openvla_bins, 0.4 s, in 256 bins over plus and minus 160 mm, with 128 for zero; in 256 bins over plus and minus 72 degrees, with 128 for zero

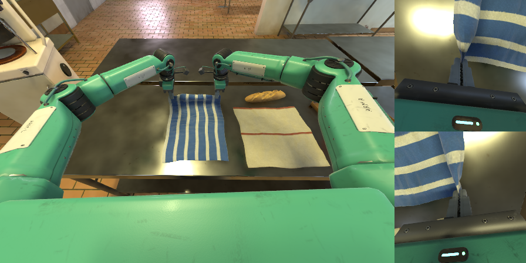R 109 -201 767, -1 53 85, -1 -85 53, 2. L -142 -197 761, 0 52 85, 3 85 -52, 2. Base. Camera 584, 0 -57 -82

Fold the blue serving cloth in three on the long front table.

128 175 78 145 127 128 5 129 176 78 145 128 128 5 128 128 128
